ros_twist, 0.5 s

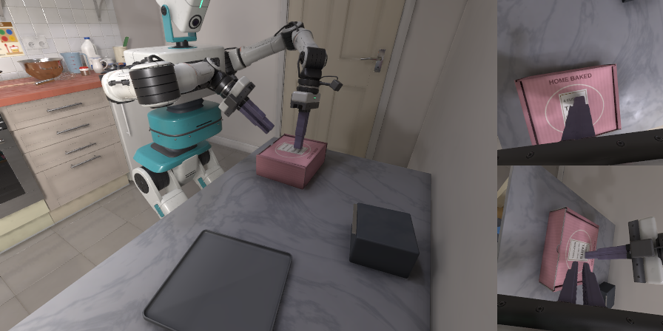R 411 24 945, 71 25 -65, 67 4 74, 10. L 508 57 897, 1 -21 -98, 6 -98 21, 0. Base. Camera 811 -626 1242, -52 70 -50, 81 59 -1

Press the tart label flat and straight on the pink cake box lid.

right_twist: {linear: {x: -0.005, y: -0.012, z: 0.010}, angular: {x: 0.00, y: 0.05, z: 0.00}}
right_gripper: {position: 0.010}
left_twist: {linear: {x: -0.018, y: 0.000, z: -0.007}, angular: {x: 0.00, y: 0.00, z: 0.00}}
left_gripper: {position: 0.000}
cmd_vel: {linear: {x: 0.000, y: 0.000}, angular: {z: 0.000}}
